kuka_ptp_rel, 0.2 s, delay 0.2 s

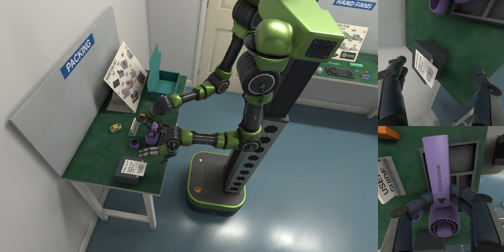R joints -41 10 87 -29 -68 -133, 487 68 76, 0 -1 -100, -100 3 0, 29, tips 0 -23 145, 12 23 146, -12 23 146. L joints 9 -18 115 3 -92 2, 448 274 94, 70 10 -71, -69 -17 -70, 126, tips 0 75 145, 12 -74 147, -12 -74 147. Torso joints 722. Base. Camera 266 826 1083, 2 -63 -78, -99 -12 8

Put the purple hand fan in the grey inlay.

R: PTP_REL {A1 -0.06, A2 0.16, A3 -0.49, A4 -0.11, A5 0.26, A6 0.23}
R: GRIP(13.9)
